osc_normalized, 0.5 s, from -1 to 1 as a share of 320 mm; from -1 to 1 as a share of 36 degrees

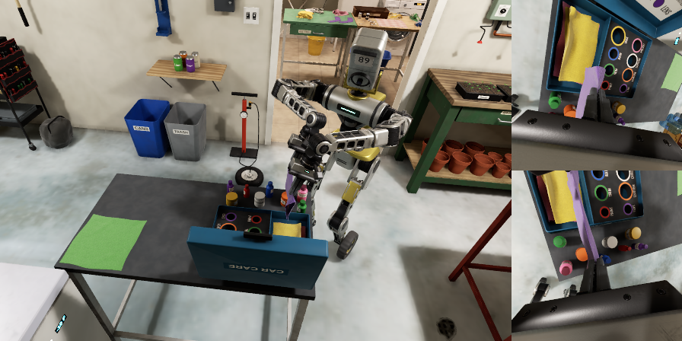R 538 -8 231, 36 -15 -92, 55 -76 34, 2. L 662 85 231, 37 -15 -92, 55 -76 35, 2. Base. Camera 1402 501 1040, -59 -48 -65, -65 76 4

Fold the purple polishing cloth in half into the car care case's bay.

[-0.001, -0.006, 0.000, 0.000, 0.000, 0.000, 1.00, 0.002, -0.006, 0.000, 0.000, 0.000, 0.000, 1.00, 0.057, 0.001, 0.044]
